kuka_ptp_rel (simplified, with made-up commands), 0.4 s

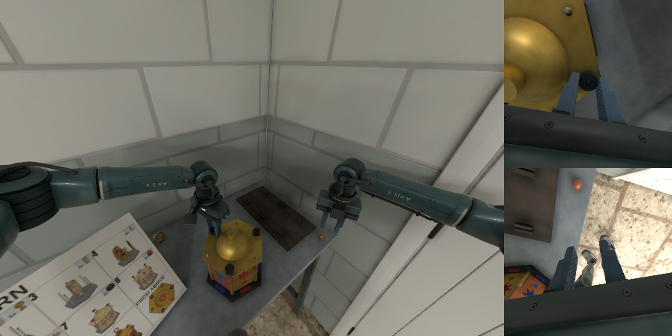R joints 70 53 -76 96 -102 89 70, 479 -283 162, 0 0 -100, -48 -88 0, 31. L joints 91 24 -105 85 -88 74 27, 501 91 157, 0 -1 -100, 56 83 -1, 25. Torso joints 489. Base. Camera 119 -7 619, 85 -6 -53, -7 -100 0

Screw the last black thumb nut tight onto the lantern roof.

L: PTP_REL {A1 -0.79, A2 0.48, A3 1.16, A4 0.26, A5 -0.68, A6 0.60, A7 -47.01}
L: GRIP(13.2)
